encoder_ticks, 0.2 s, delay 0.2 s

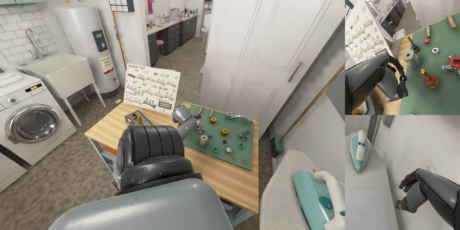R joints 12 46 -12 130 37 -86 30, 527 -238 1108, 0 0 -100, 98 18 0, 34, tips 17 21 123, 26 72 125, 6 72 125, -15 72 121. L joints -23 13 34 109 -6 -76 55, 246 642 924, -1 0 -100, -6 -100 0, 7, tips 17 -29 107, 25 -61 109, 6 -45 66, -13 -41 58. Torso joints 789. Base. Head 77 43. Camera 70 81 1550, 17 72 -68, 97 -23 0
2185,2573,1909,3529,2464,1065,2387,34,17,21,123,26,72,125,6,72,125,-15,72,121,1792,2201,2436,3291,1978,1182,2677,7,17,-29,107,25,-61,109,6,-45,66,-13,-41,58,789,0,0,2048,2921,2532

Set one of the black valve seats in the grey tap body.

2186,2573,1909,3528,2465,1065,2386,35,17,21,124,26,73,125,6,72,124,-15,72,121,1623,2282,2534,3322,2298,1318,2399,0,18,-32,106,25,-57,107,6,-45,65,-13,-41,59,789,0,0,2048,2921,2532
